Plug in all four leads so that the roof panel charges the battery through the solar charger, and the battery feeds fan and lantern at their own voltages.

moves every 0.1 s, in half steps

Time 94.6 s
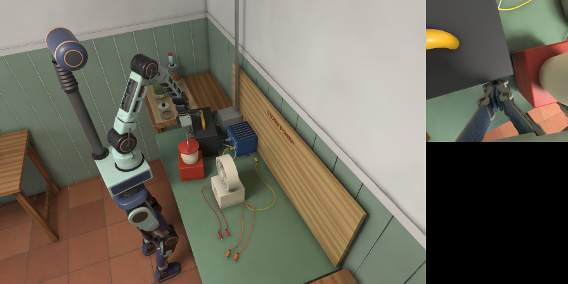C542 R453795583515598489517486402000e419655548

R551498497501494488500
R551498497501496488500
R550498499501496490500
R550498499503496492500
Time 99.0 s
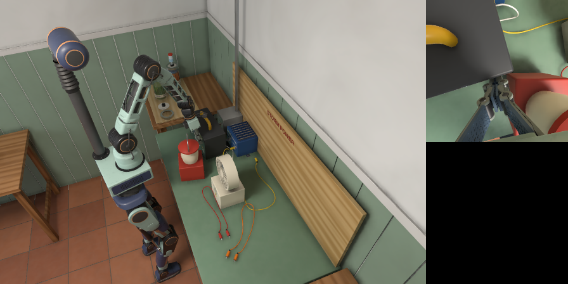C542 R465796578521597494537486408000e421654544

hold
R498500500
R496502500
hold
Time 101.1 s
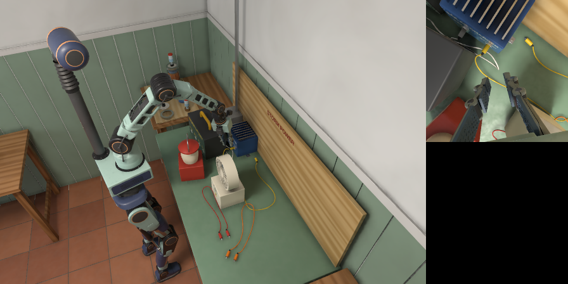C542 R508788564518598511593486467030e443663515

R580542501500464498500
R582544502500464496500
R582544504502466496500
R582544506502464498500
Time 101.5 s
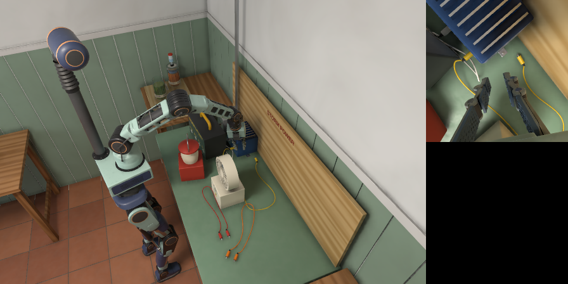C542 R524796564515598515598486490030e457680509

R582546506500464498500
R580546507500466498500
R574544509500468498500
R560536506500472496500
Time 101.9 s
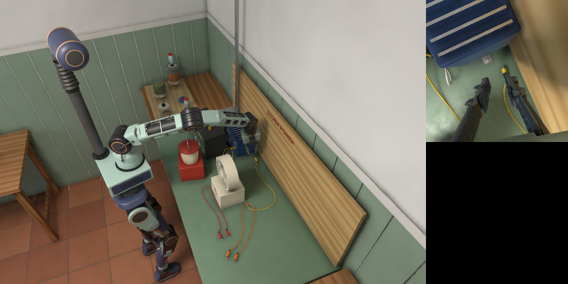C542 R543807566509598520597487519030e468703510

R544526506500480496500
R524514504500490498500
R508504503
hold
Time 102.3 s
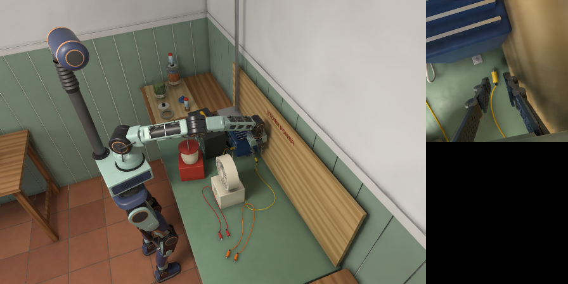C542 R549811566508598521595486528030e470713514

hold
R500500500
hold
R500510500500504500493
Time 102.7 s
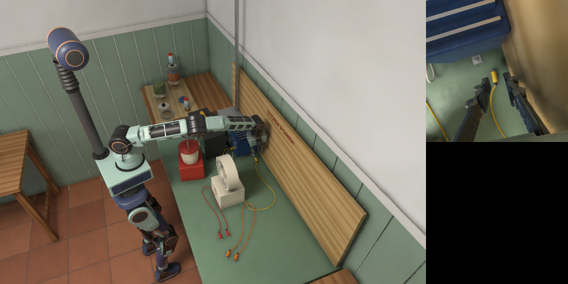C542 R549811566509597521595486528030e470712513

R498526500500508500500
R498542500500510500500
R498552500500508500500
R500550498
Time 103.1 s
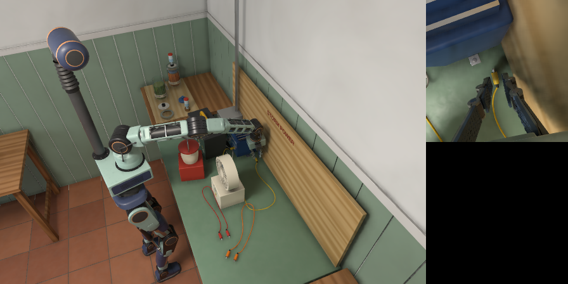C542 R549819566510597520597486522023e471716514

R500538500500502500500
R500522500500502498494
R498508500
R492504497497500508500
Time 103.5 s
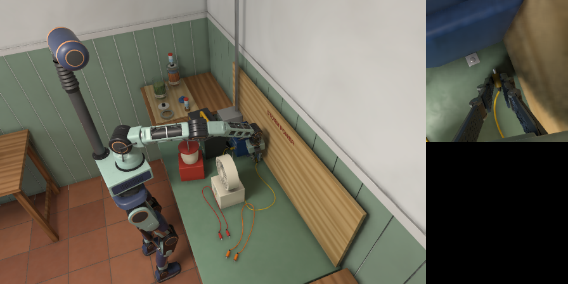C542 R549825566510597520597485521017e471719515

R482504496494500524500
R480508498496500526500
R488506499
R496504498
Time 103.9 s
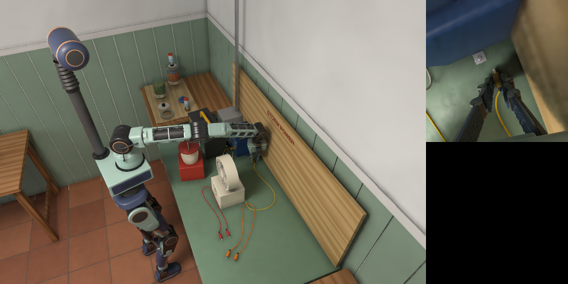C542 R546826565497598517598499521017e472728520

hold
hold
R500502500498500500483
hold
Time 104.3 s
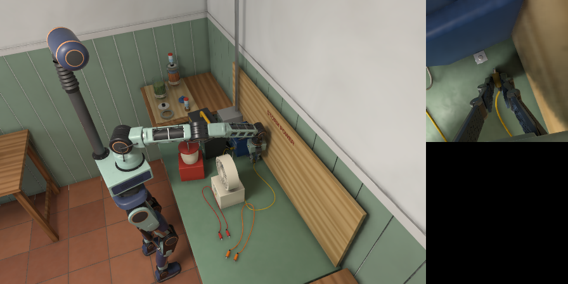C542 R545826565497599517598500521014e471728521

hold
hold
hold
hold
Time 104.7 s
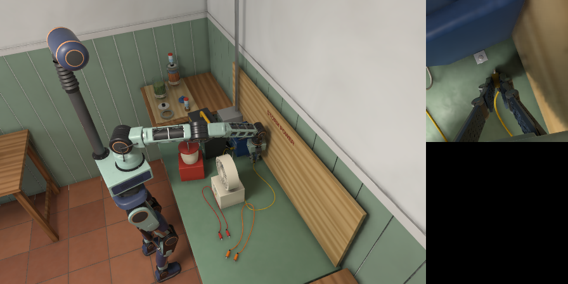C542 R545826565497599517598499521013e471728521

hold
hold
R498474498
R490442497500504500500e499444472
R474416494502514500500
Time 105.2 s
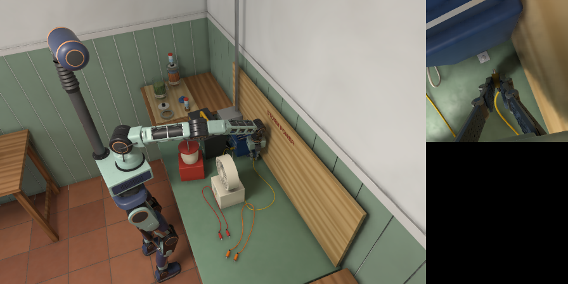C542 R545820565498599517598499520013e471721518

R457410490502522502500
R438412492500528502500
R424420497500532502500
R413430504500532502500
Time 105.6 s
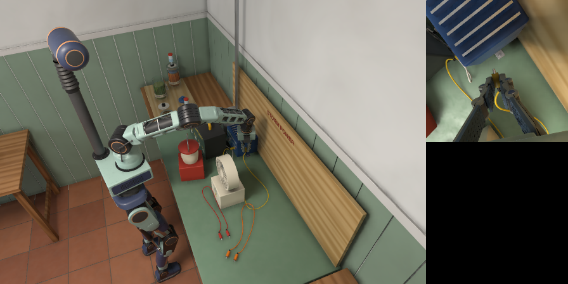C542 R530799564503598517600498496013e464694508

R409438510500532504500
R404442517500532504500
R404448519500528504500
R404450519500526504500
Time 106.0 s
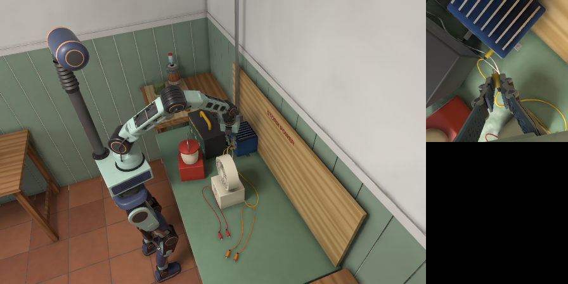C542 R509787567506598516596498474013e451672508

R402452515500524502500e431426508
R397458509500524502500
R395464504500522502500
R395474502500518504500
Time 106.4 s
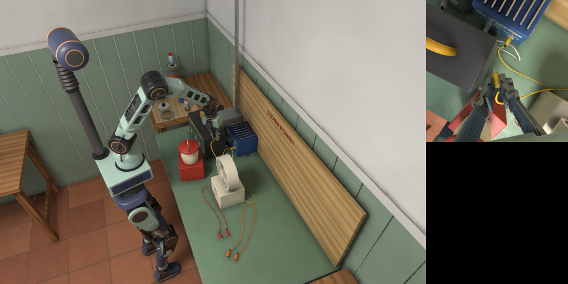C542 R487779568509598515590498457013e434656511

R393482504500516504500
R394492520502514502500
R396502537500512502500
R405512553500510502500
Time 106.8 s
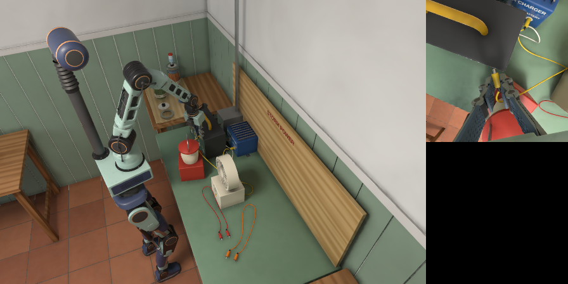C542 R466778572510598515586499448013e418647516

R416518565500508502500
R419528569500510502500
R421536569500514502500
R424548565500520502500
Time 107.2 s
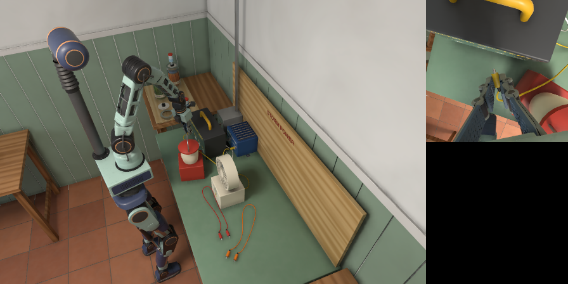C542 R446785588511599513580499440013e415647528

R426558559500524500500
R438568559500528500500e497530598
R452572562500532500500e494540608
R471574572500534500500e492550612
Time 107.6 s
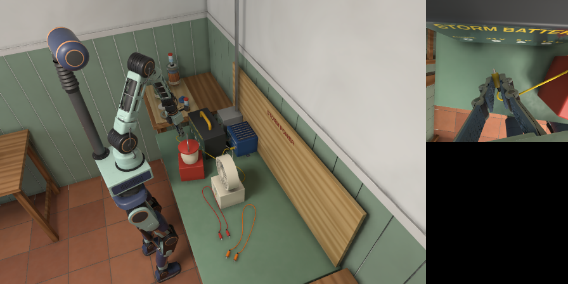C542 R435798599513599511567499426013e414653549

R488570581502534500500
R504564587502532500500
R512552585502528498500
R513540574502524498500
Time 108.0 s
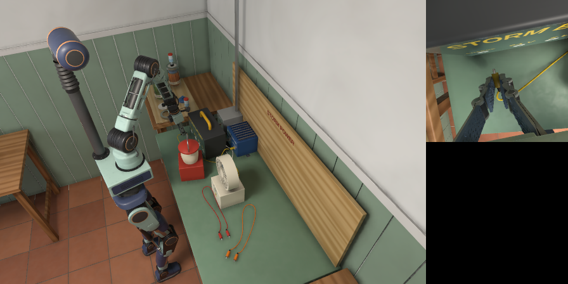C542 R435813620515599507546499411013e414667570

R513528557502518500500
R507514531502510500500
hold
hold
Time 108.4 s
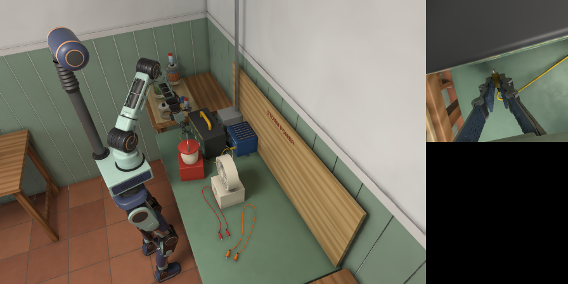C542 R436816625516599506540500408013e414673576

hold
hold
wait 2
R502498500
hold
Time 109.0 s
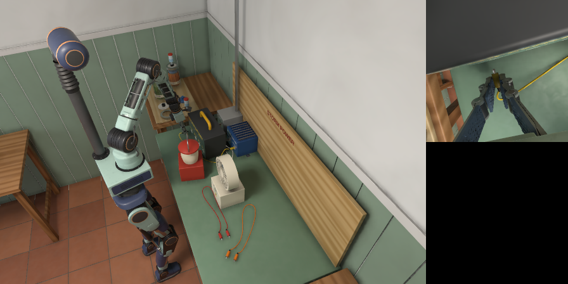C542 R437815625516598507540500408013e414672576

hold
hold
R510498497
R518494496
R518496500
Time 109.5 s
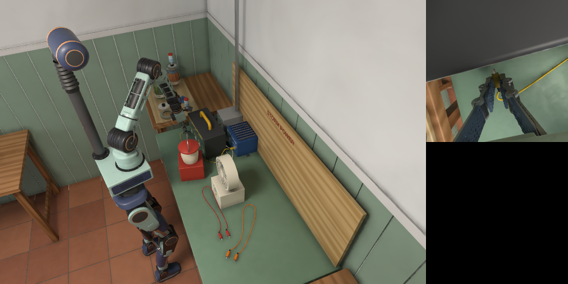C542 R439815625516598507540500408013e416672575

R514500505
R512506505
R512508505
R516504505
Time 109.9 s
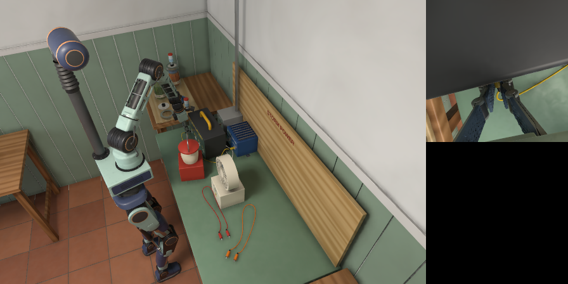C542 R442816626516599507540500408013e418674575

R519500508
R525498512
R531498515
R525498512
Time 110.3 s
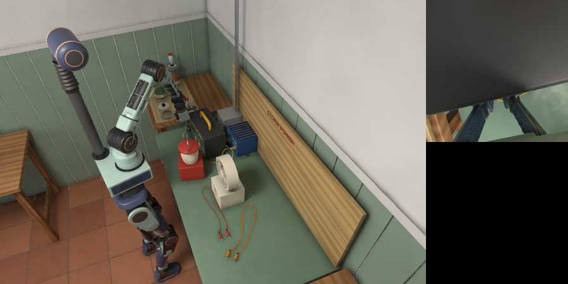C542 R444816626514599505540499408013e421675574

hold
R513500507
R504500502
R498500500
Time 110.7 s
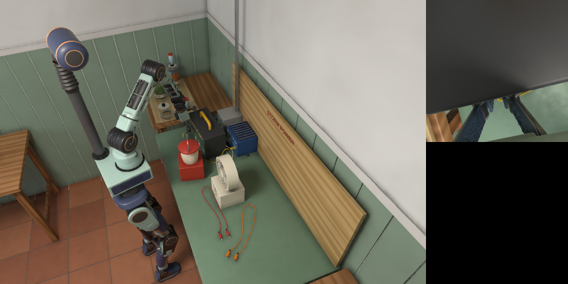C542 R443816626515599506540500408013e420675575

R496500500
R496500500
hold
hold
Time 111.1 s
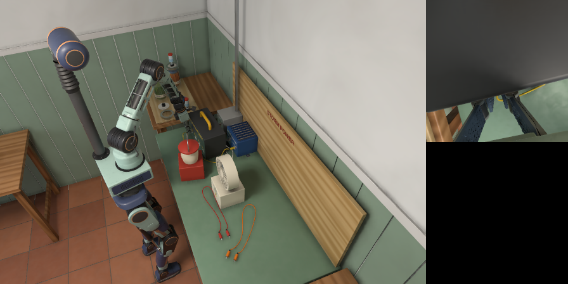C542 R443816626516598507540500408013e418674575

R506500503
R515500507
R517500508
R515500507502500500517
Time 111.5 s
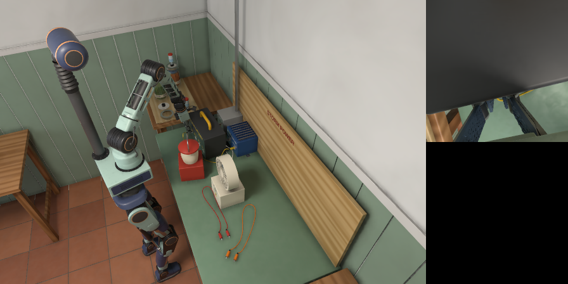C542 R444816626515599506540499408013e420675575

R510500505
R504500502
R494502499
R494498499500502498500
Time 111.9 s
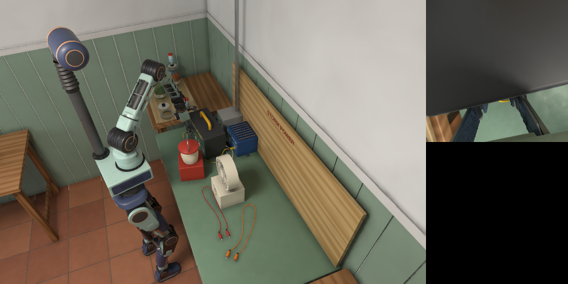C542 R444816627515599507540500408030e420675575

R491474493500506498500
R483448484500514500500
R482434472500532500500
R486432461500550500500e463448464
